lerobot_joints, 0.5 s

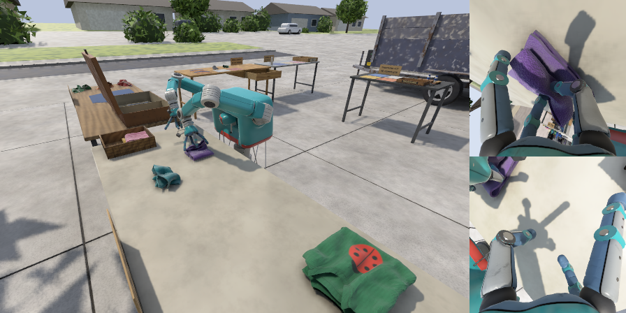R joints 100 80 -86 126 -65 58 -29, 387 -188 87, 1 41 -91, -1 -91 -41, 52, tips 0 -33 123, 96 0 109, 0 33 123, -96 0 108. L joints 124 12 -108 85 -61 94 -6, 389 52 42, -1 60 -80, -1 -80 -60, 3, tips 0 14 121, 75 0 122, 0 -3 125, -75 0 122. Torso joints 299. Base. Camera 892 1174 640, -50 -72 -49, -82 58 -1
{"right_j1.pos": 100.1, "right_j2.pos": 80.5, "right_j3.pos": -86.1, "right_j4.pos": 126.1, "right_j5.pos": -64.7, "right_j6.pos": 57.9, "right_j7.pos": -29.2, "right_grip.pos": 41, "right_thumb_x.pos": 0.0, "right_thumb_y.pos": -32.7, "right_thumb_z.pos": 122.9, "right_index_x.pos": 96.2, "right_index_y.pos": 0.0, "right_index_z.pos": 108.6, "right_middle_x.pos": 0.0, "right_middle_y.pos": 32.8, "right_middle_z.pos": 123.2, "right_ring_x.pos": -96.3, "right_ring_y.pos": 0.0, "right_ring_z.pos": 108.4, "left_j1.pos": 123.9, "left_j2.pos": 11.7, "left_j3.pos": -107.7, "left_j4.pos": 85.5, "left_j5.pos": -60.8, "left_j6.pos": 93.9, "left_j7.pos": -6.4, "left_grip.pos": 3, "left_thumb_x.pos": 0.0, "left_thumb_y.pos": 13.8, "left_thumb_z.pos": 120.7, "left_index_x.pos": 75.0, "left_index_y.pos": 0.0, "left_index_z.pos": 122.2, "left_middle_x.pos": 0.0, "left_middle_y.pos": -2.8, "left_middle_z.pos": 124.7, "left_ring_x.pos": -75.1, "left_ring_y.pos": 0.0, "left_ring_z.pos": 121.9, "t1.pos": 298.6, "forward.pos": 0.0, "left.pos": 0.0, "turn_left.pos": 0.0}

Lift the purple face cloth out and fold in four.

{"right_j1.pos": 100.0, "right_j2.pos": 80.4, "right_j3.pos": -86.2, "right_j4.pos": 126.1, "right_j5.pos": -64.9, "right_j6.pos": 57.8, "right_j7.pos": -29.2, "right_grip.pos": 42, "right_thumb_x.pos": 0.0, "right_thumb_y.pos": -32.8, "right_thumb_z.pos": 122.9, "right_index_x.pos": 95.4, "right_index_y.pos": 0.0, "right_index_z.pos": 109.0, "right_middle_x.pos": 0.0, "right_middle_y.pos": 33.6, "right_middle_z.pos": 123.1, "right_ring_x.pos": -96.7, "right_ring_y.pos": 0.0, "right_ring_z.pos": 108.0, "left_j1.pos": 122.7, "left_j2.pos": 11.5, "left_j3.pos": -106.9, "left_j4.pos": 85.1, "left_j5.pos": -61.9, "left_j6.pos": 94.4, "left_j7.pos": -5.9, "left_grip.pos": 0, "left_thumb_x.pos": 0.0, "left_thumb_y.pos": 5.3, "left_thumb_z.pos": 116.7, "left_index_x.pos": 80.5, "left_index_y.pos": 0.0, "left_index_z.pos": 119.2, "left_middle_x.pos": 0.0, "left_middle_y.pos": 14.2, "left_middle_z.pos": 111.2, "left_ring_x.pos": -80.6, "left_ring_y.pos": 0.0, "left_ring_z.pos": 118.9, "t1.pos": 299.3, "forward.pos": -0.2, "left.pos": 0.0, "turn_left.pos": 0.0}
